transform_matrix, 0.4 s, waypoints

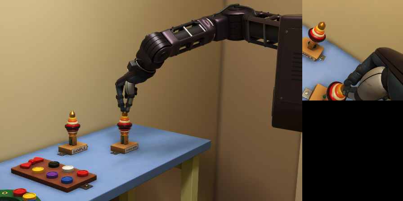R 575 -66 124, 2 5 -100, 98 -20 0, 5, tips 12 32 104, 16 44 106, 4 56 108, -8 34 53, -18 33 48. Camera -170 938 424, 54 -82 -22, -83 -55 2
matrix: 0.201 0.979 0.016 0.575 0.978 -0.201 0.054 -0.066 0.056 0.005 -0.998 0.124; gripper: 0.005; thumb: 0.012 0.032 0.104; index: 0.016 0.044 0.106; middle: 0.004 0.056 0.108; ring: -0.008 0.034 0.053; little: -0.018 0.033 0.048

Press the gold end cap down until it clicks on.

matrix: 0.204 0.979 0.011 0.576 0.978 -0.204 0.051 -0.069 0.052 0.000 -0.999 0.123; gripper: 0.004; thumb: 0.013 0.031 0.104; index: 0.020 0.049 0.105; middle: 0.004 0.047 0.105; ring: -0.008 0.034 0.055; little: -0.017 0.033 0.050
